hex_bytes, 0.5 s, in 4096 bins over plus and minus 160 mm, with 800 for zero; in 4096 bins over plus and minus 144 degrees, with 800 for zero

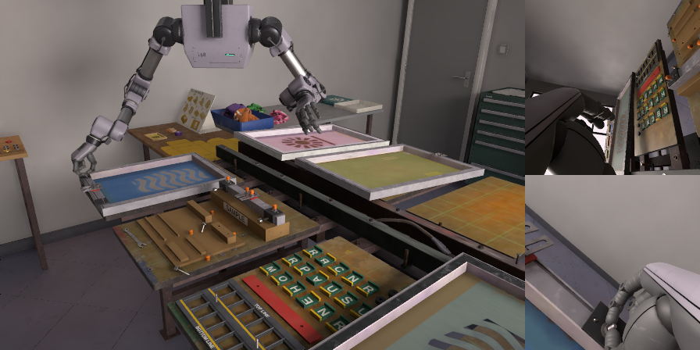R -751 631 1613, 0 100 0, -77 0 -63, 0, tips 15 35 108, 21 54 110, 5 45 63, -12 43 56, -28 41 51. L 183 386 1421, 48 74 -47, 45 26 86, 96, tips 15 12 123, 26 -105 124, 5 -106 125, -16 -106 122, -40 -102 103. Base. Camera 668, 0 36 93, 100 0 0

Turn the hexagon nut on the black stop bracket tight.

7F87F88018038078BFFF3800800800800800800800800800800800800800800800800800800800800800000800800800800800800800800800800800800800800800800800800
